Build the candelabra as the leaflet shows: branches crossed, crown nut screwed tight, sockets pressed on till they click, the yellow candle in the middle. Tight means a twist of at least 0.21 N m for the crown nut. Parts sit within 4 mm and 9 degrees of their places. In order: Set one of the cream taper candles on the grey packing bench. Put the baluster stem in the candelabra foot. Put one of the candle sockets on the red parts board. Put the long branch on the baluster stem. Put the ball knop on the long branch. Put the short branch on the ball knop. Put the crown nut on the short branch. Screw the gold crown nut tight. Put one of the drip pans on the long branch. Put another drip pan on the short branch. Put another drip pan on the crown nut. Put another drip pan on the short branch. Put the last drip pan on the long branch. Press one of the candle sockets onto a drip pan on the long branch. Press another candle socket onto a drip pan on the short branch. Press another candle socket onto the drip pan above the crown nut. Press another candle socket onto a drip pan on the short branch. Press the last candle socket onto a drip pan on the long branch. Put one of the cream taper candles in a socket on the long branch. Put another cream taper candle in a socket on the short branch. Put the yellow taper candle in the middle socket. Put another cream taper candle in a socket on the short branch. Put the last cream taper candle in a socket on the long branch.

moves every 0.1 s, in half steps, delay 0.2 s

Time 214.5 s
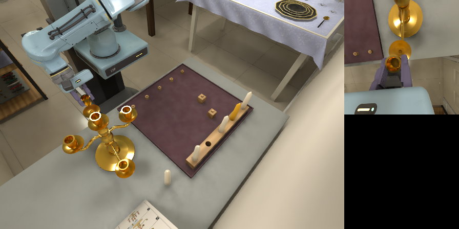C555 R429630352540585465434500425027e474564413

hold
hold
R503500493498500495500
R506502483493500491500
R508504479488500487500
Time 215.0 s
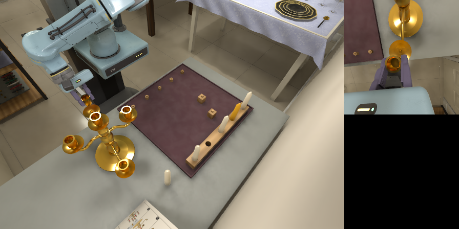C555 R429630351541584464434500425027e473564413

R510504480488500487500
R505508487493500491500
R503514493
R501516498498500499500
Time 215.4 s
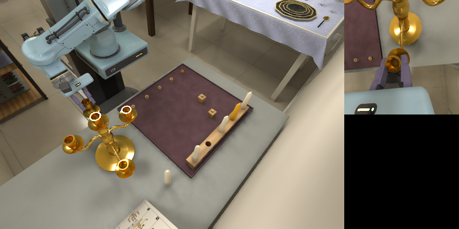C555 R431632347547577458434500425027e470563411

R500516500
R500518500
R500518500
R500520500
